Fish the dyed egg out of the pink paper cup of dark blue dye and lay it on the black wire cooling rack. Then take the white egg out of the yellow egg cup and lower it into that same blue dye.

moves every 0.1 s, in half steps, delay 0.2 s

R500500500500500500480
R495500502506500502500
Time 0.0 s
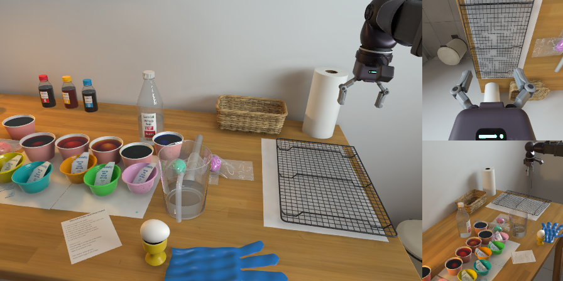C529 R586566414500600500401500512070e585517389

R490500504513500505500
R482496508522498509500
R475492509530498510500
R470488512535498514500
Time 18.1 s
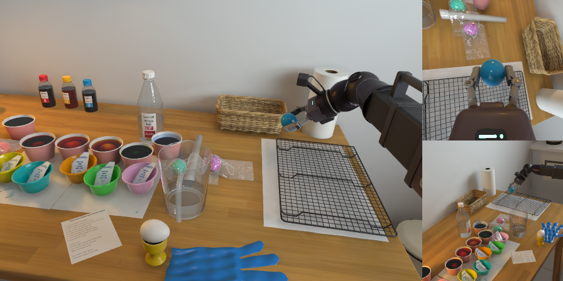C529 R556588436435564540525469592042e587557391

R558512484474526507500
R553514485472522506500
R541512488477516504500
R528508494484512502500
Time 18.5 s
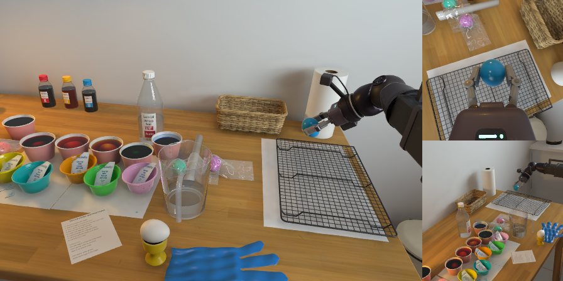C529 R569590432438567541546488588042e597557387

R514504497
R503502499497502501500
hold
R500500500
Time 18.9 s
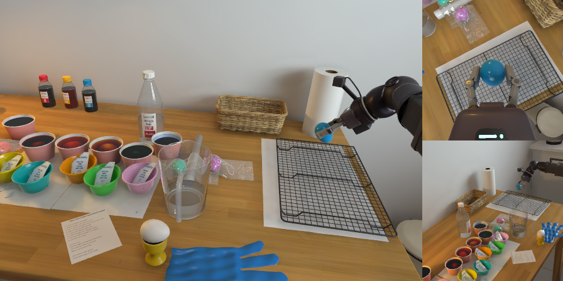C529 R576592431440571538554500584042e602557387

hold
hold
hold
hold
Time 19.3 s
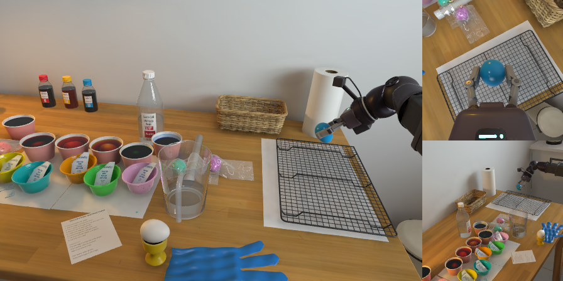C529 R576592430440571538554501584042e602557387

hold
hold
hold
hold
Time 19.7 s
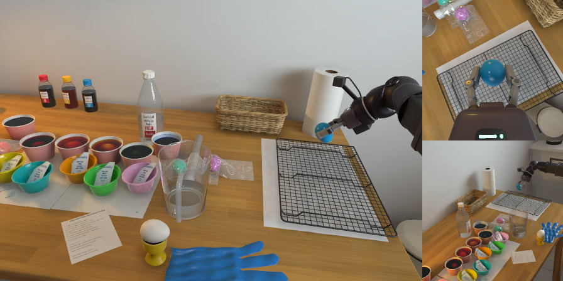C529 R576592430440571538554501584042e602557387

hold
hold
hold
hold
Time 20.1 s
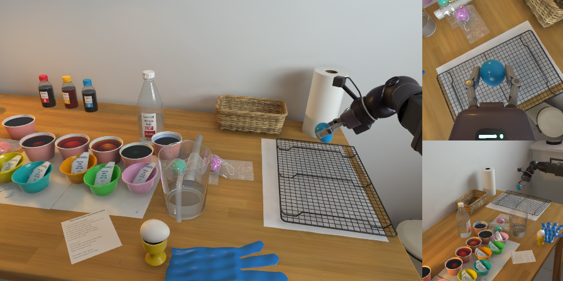C529 R576592430440571538554501584042e602557387

hold
hold
hold
hold
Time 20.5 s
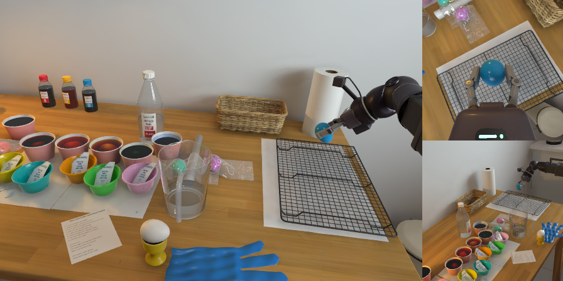C529 R576592430440571538554501584042e602557387

hold
hold
hold
hold
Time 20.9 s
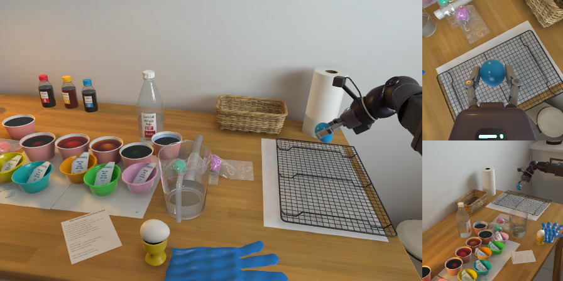C529 R576592430440571538554501584042e602557387

hold
hold
hold
hold
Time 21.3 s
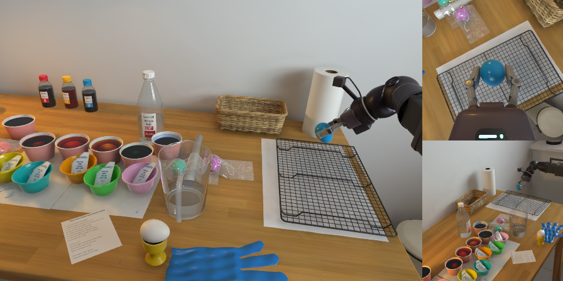C529 R576592430440571538554501584042e602557387

hold
hold
hold
hold
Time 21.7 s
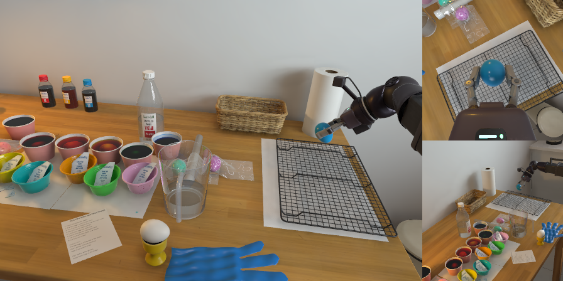C529 R576592430440571538554501584042e602557387

hold
hold
hold
hold
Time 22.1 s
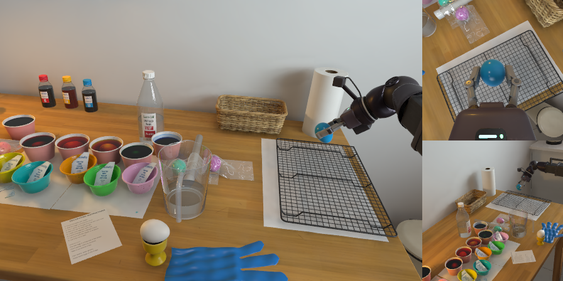C529 R576592430440571538554501584042e602557387

hold
hold
hold
hold
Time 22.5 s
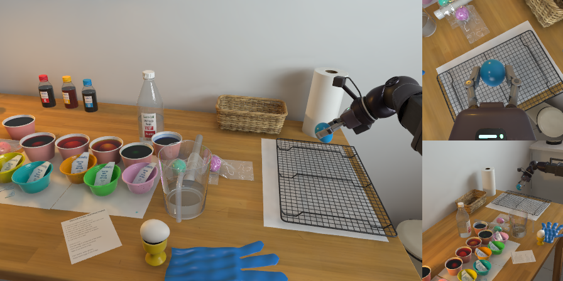C529 R576592430440571538554501584042e602557387

hold
hold
hold
hold
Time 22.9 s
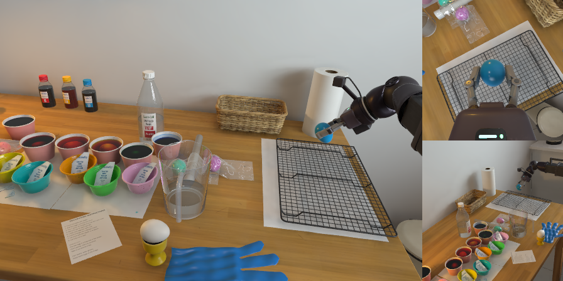C529 R576592430440571538554501584042e602557387

hold
hold
hold
hold
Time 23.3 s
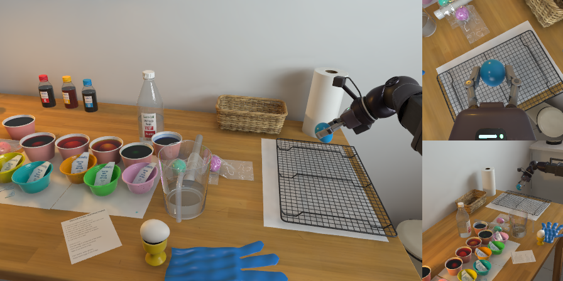C529 R576592430440571538554501584042e602557387

hold
hold
hold
hold
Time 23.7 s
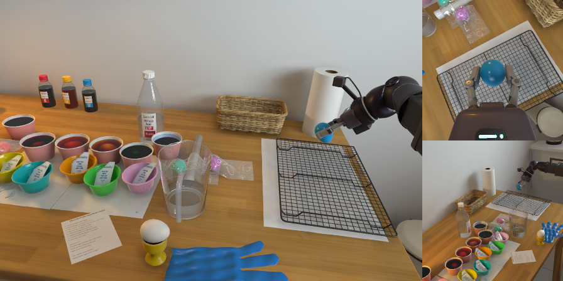C529 R576592430440571538554501584042e602557387

hold
hold
hold
hold
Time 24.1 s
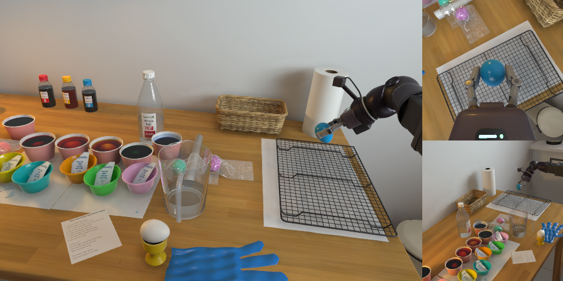C529 R576592430440571538554501584042e602557387

R500502500
R500512500e500514500
R500528500e500528500
R500542500e500540500
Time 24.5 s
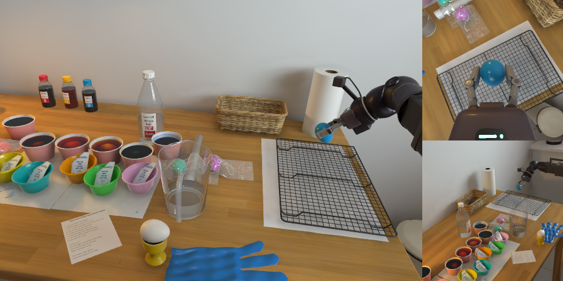C529 R576592430440571538554501584042e602557387

R500552500e497544501
R500556500e497544503
R500554500e497544501
R500550500e500544500
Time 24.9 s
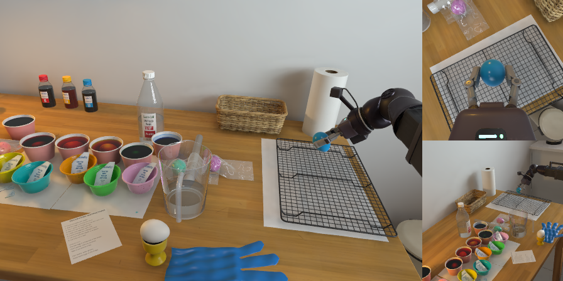C529 R576600430441571538554500584042e601565387

R500550500e500542500
R500550500e500542500
R500548500e500544500
R500540500e503544497
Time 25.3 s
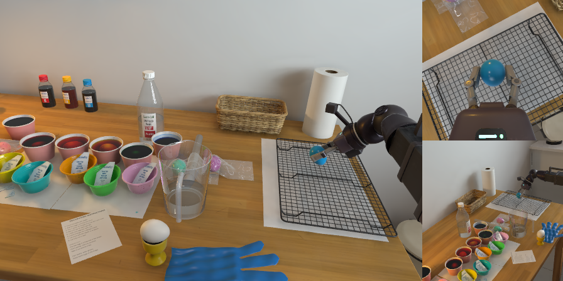C529 R576611430441572538554500584042e601578387

R500524500e503528497
hold
hold
R500498500500500500518
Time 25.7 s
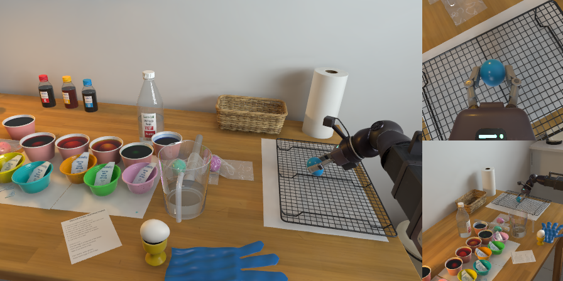C529 R576618430440570538554501584042e602584387

R500500500
hold
hold
hold
